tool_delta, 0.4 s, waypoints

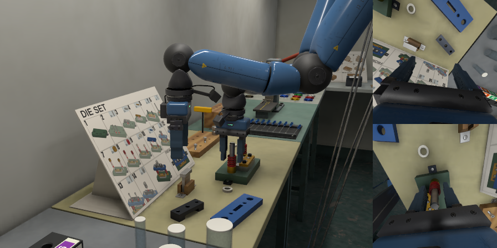R 139 376 1071, 0 100 0, -92 0 40, 42. L -17 288 895, 0 100 0, -12 0 -99, 94. Base. Camera 450, 0 25 97, 100 0 0

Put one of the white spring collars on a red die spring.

R491500426500500500505 L500500500 B500500500
